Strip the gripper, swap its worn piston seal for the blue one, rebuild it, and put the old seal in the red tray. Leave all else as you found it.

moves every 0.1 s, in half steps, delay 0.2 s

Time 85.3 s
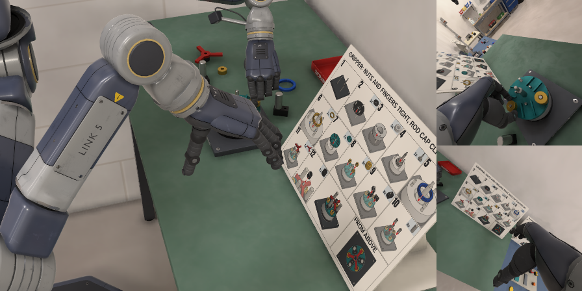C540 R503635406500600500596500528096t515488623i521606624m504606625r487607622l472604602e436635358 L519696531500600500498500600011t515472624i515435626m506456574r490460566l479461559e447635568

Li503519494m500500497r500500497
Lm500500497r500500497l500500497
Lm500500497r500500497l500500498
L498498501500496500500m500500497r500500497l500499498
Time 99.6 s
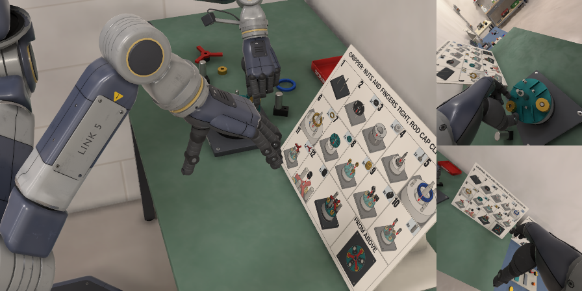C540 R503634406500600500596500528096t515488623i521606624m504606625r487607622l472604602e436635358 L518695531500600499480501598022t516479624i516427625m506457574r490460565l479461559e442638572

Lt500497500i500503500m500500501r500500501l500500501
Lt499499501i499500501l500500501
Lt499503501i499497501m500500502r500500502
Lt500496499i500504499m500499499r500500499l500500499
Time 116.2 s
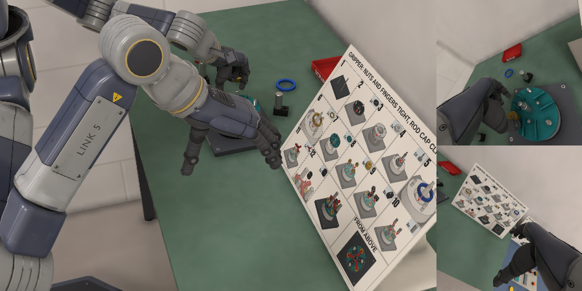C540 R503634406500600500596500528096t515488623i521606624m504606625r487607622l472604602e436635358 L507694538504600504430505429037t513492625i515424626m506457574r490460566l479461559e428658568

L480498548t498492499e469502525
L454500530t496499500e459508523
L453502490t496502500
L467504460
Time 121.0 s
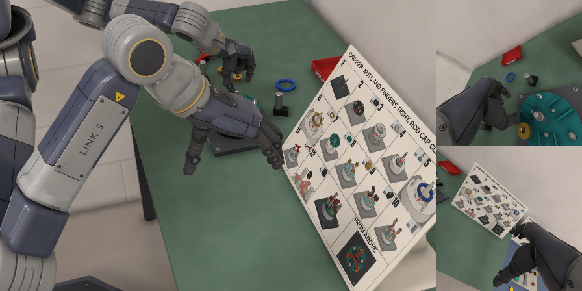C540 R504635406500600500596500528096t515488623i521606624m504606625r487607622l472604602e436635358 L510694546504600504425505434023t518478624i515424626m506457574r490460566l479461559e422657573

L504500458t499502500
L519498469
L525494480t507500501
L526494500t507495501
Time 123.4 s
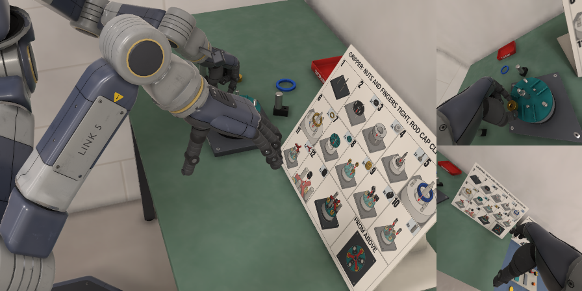C540 R503635406500600500596500528096t515488623i521606624m504606625r487607622l472604602e436635358 L501695535500600500425500434012t515472625i515435626m506457574r490460566l479461559e423660569

Lt501487497i502512497m500500497r500500497
Lm500500497r500500497l501499498
Lm500500497l501500498
Lm500500497r500500497l500500498
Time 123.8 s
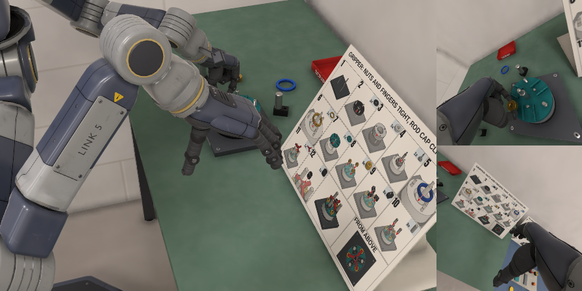C540 R503635406500600500596500528096t515488623i521606624m504606625r487607622l472604602e436635358 L501695535500600500425500434010t515471624i516436625m506456571r490460563l479461557e423660569

Lm500500497l500500498
L498498501
L498492501m500500497r500499497l500499498
L498484501
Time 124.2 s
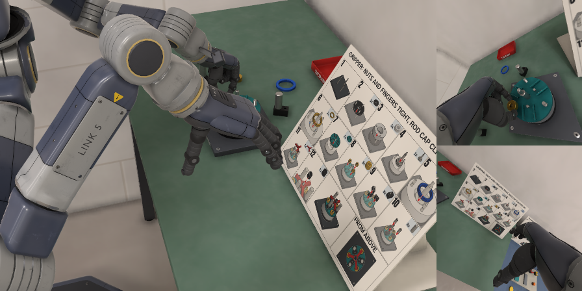C540 R503635406500600500596500528096t515488623i521606624m504606625r487607622l472604602e436635358 L501695535500600500425500434010t515471625i516435626m507456567r490460560l479460554e423660569

L498480501
L498480504t502488497m500499498r499499499l500499499
L503488532500504500500
L511498566500506500500e474488532
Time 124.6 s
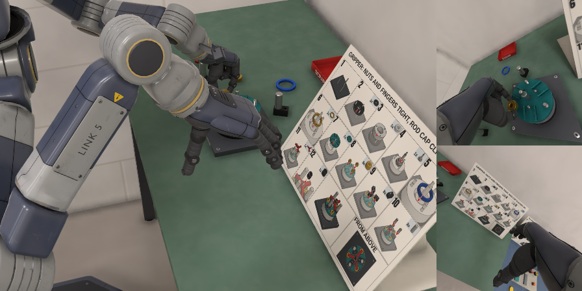C540 R503635406500600500596500528096t515488623i521606624m504606625r487607622l472604602e436635358 L501693535500600500425500434010t515471625i516435626m507456565r490459557l479460552e423660569

L517512590500508500500r500498499l500499499e462488536
L520524600500510500500e457492533
L520528603499512498500e459494529
L519528601499512498500e465492526
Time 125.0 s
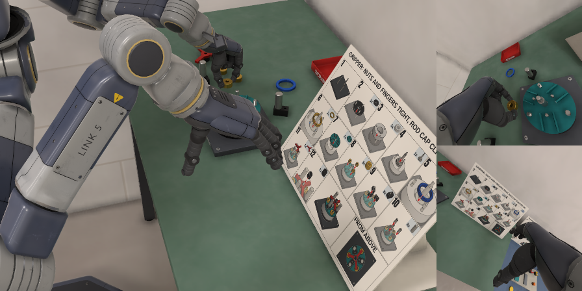C540 R503635406500600500596500528096t515488623i521606624m504606625r487607622l472604602e436635358 L504692547500600500422500438011t515471625i516435626m507455563r490458557l478458551e419658575

L519530601500510500500e474488522
L520530603502510499500e482486520
L520528603500510497500e490484519
L519530601499510498500e497482515
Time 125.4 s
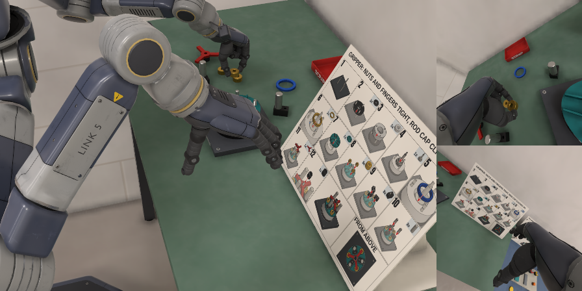C540 R503634406500600500596500528096t515488623i521606624m504606625r487607622l472604602e436635358 L508699570499600500417499445011t515471625i516435626m507455563r490457556l478458551e411656580

L516532583499508498500t503488496e505486509
L511534561502506499500
L505528532502504499500
L500518510
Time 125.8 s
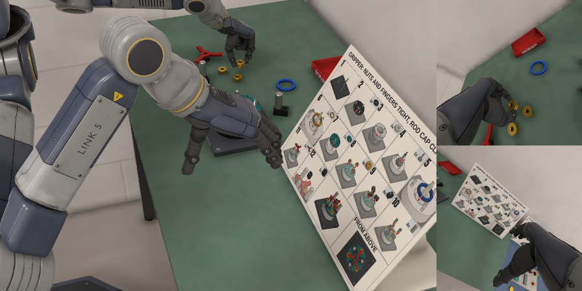C540 R503634406500600500596500528096t515488623i521606624m504606625r487607622l472604602e436635358 L512706591499600499413499451011t515471624i516435626m507455563r490457556l478458551e410652583

L499514498
L497510497t501491498i500510497
Lt500496499i500504499
Lt500501500i500499500
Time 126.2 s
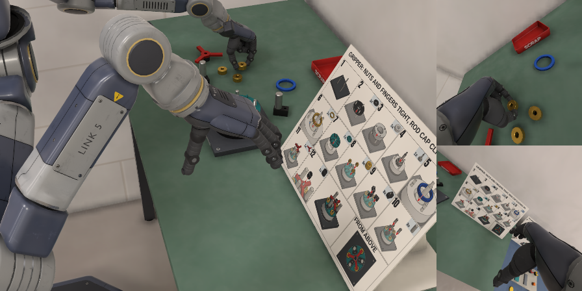C540 R503634406500600500596500528096t515488623i521606624m504606625r487607622l472604602e436635358 L513711595500600500412500452011t516471624i516435626m507455563r490457556l478458551e411653583

L497500500t500502500i501498500
Lt500503500i501497500
Lt500504500i500496500
Lt500505500i500494500m500501505r500501502l500501501
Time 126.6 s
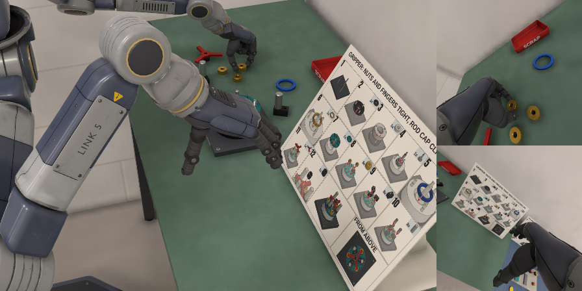C540 R503634406500600500596500528096t515488623i521606624m504606625r487607622l472604602e436635358 L513712595500600500412500452013t516473624i515434626m507455563r490457556l478458551e411653583

Li499496500m500500506r500502506l501503503
Lt499502500m500500506r500501505l501503505
Lm500500506r500501503l501502506
Lm500501505r500502504
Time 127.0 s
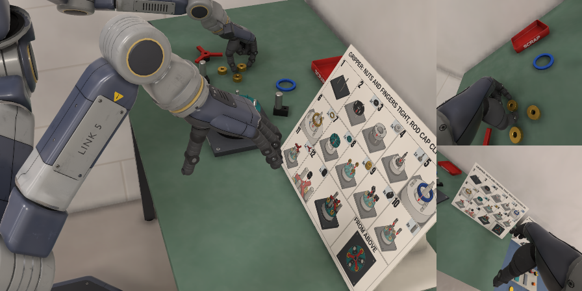C540 R503634406500600500596500528096t515488623i521606624m504606625r487607622l472604602e436635358 L513712595500600500412500452020t516477624i516428626m507456567r490458558l478459552e411653583

Lm500500502l500500503
Lm499500502r500501503
Lr500500502l500500502
hold
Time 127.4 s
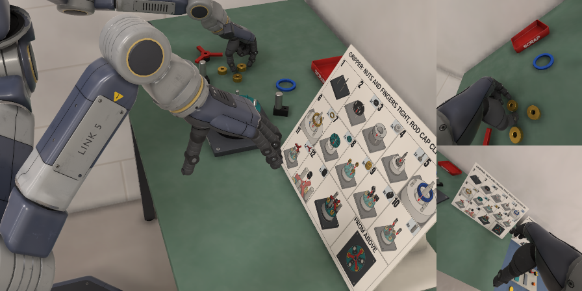C540 R503634406500600500596500528096t515488623i521606624m504606625r487607622l472604602e436635358 L513712595500600500412500452021t515478624i515428626m507456573r490461564l479461558e411653583

L498496501m500500501r500499501
L498480501r500499501
L499462498
L497468500
hold
